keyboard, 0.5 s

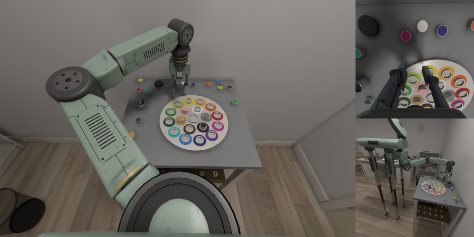R 9 462 522, 0 100 -1, 100 0 -4, 36. Base. Head 1 53. Camera 1325, 0 80 60, 100 0 0

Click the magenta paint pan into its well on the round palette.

> a19 f7 w67 e1
